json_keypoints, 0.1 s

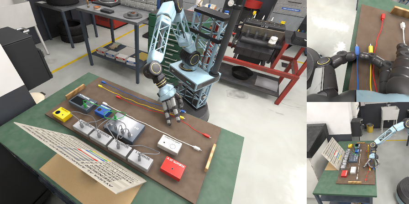R 555 448 26, -29 65 -70, 85 51 13, 5, tips 0 -17 158, 30 113 166, 0 11 159, -30 115 165. Base. Camera 1082 889 704, -44 -58 -68, -83 56 5
{"arm": {"points": [590.2, 369.4, 110.2, 544.7, 441.5, 24.9, 565.8, 454.3, 28.0], "thumb": [0.0, -16.9, 157.8], "index": [30.3, 113.1, 166.2], "middle": [0.0, 11.2, 159.4], "ring": [-30.3, 114.6, 165.5]}, "base": [0.0, 0.0, 0.000]}

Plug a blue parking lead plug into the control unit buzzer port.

{"arm": {"points": [590.1, 371.3, 120.9, 545.0, 444.1, 36.2, 562.0, 454.4, 38.4], "thumb": [0.0, -1.1, 147.7], "index": [30.3, 105.2, 171.2], "middle": [0.0, -11.9, 144.2], "ring": [-30.3, 108.6, 169.6]}, "base": [-0.3, 0.0, 0.000]}
